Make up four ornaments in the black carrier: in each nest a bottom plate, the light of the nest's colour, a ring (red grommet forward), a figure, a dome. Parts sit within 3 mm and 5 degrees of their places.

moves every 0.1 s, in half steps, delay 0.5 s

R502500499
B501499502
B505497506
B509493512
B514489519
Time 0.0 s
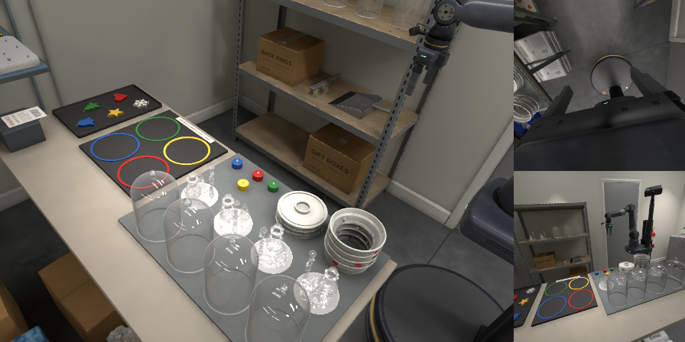C541 R636624500500600499569500572110e700547448

B519486526
B524484532
B528481538
B532478543
B536475548
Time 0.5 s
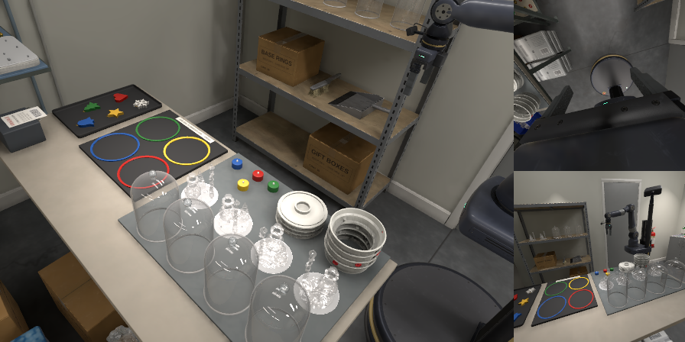C541 R634624500500600500568500574110e699547450

B540472554
B543470559
B546469563
B549467566
B552466569
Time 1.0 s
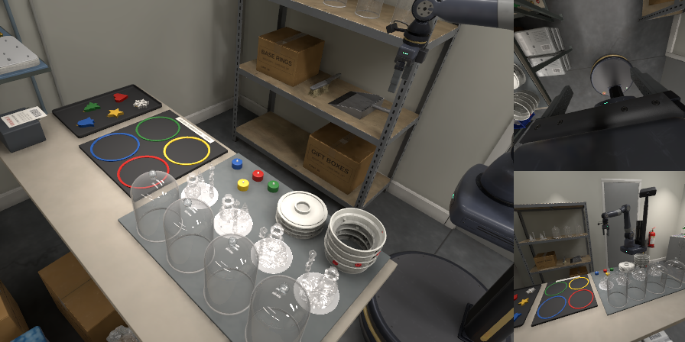C541 R618624505500600500555500584110e690547466

B556464573
B558462576
B559461578
B560461581
B561461580
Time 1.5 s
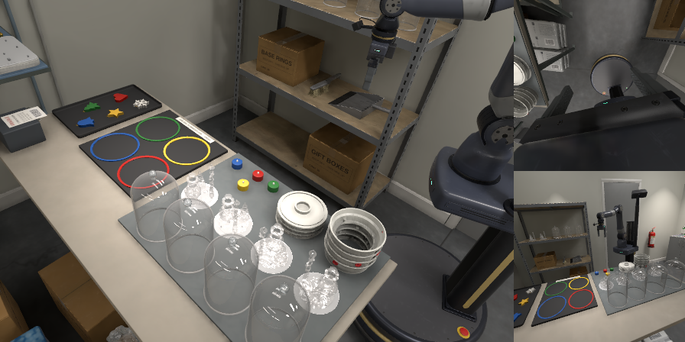C541 R597624506500600500536500593110e678547482

B562460582
B563460583
B561461581
B561461581
B559461579
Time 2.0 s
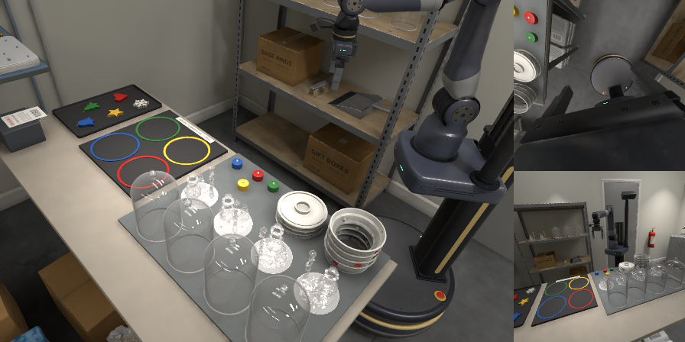C541 R565624501500600500504500600110e646547505

B558462576
B557463575
B555464573
B552465570
B548467565
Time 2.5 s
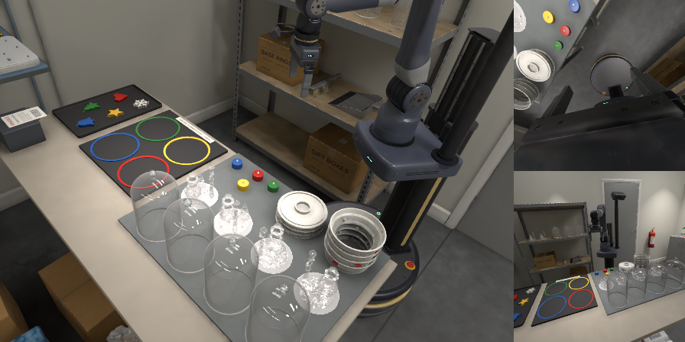C541 R539624487501600500476500597110e620547513

B545470560
B543472557
R500498500 B539474552
B534476547
B530479541
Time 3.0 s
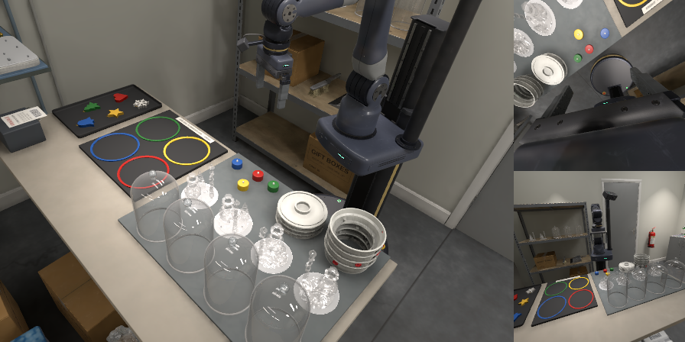C541 R519624468501600500450500587110e589547515

B526482535
B521485529
B516488523
B512491517
B508494510
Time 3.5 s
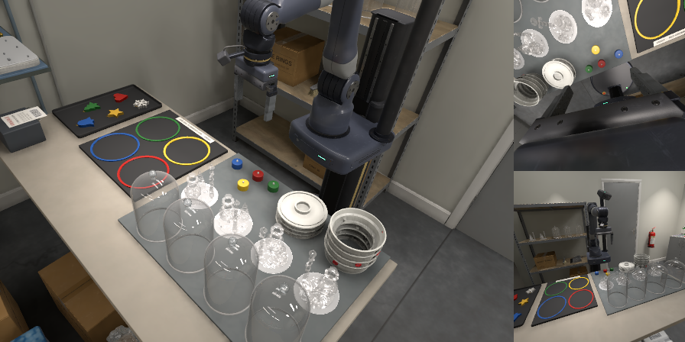C541 R509624451501600500434500575110e567548511

hold
hold
hold
hold
hold
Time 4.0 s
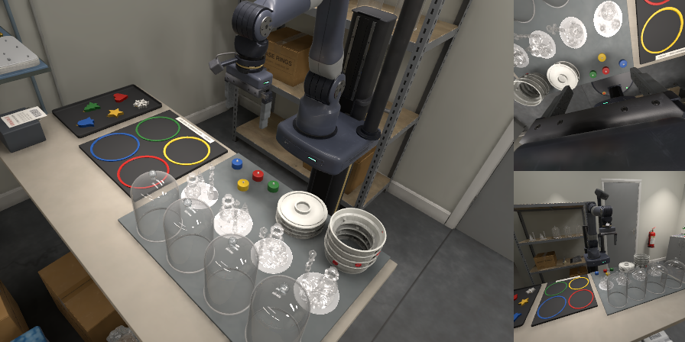C541 R505624442501600500427500569110e556548507

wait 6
R499498503
hold
hold
R501500502
hold
hold
hold
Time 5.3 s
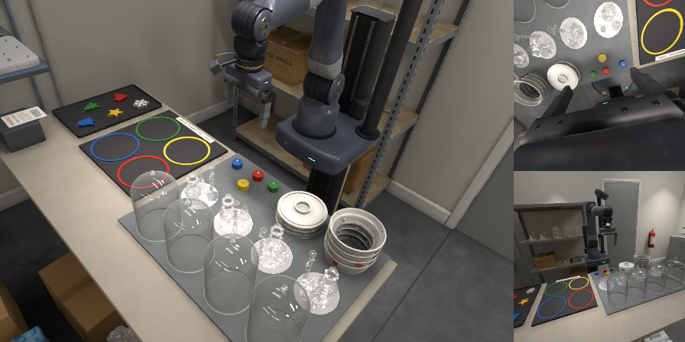C541 R505624442501600500427500569110e555547507

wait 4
R517514494500500500460
R535530485500500500460
R554548473500500500460
R568562465500500500463
R577570460
R579572459
R579574459
R577572462
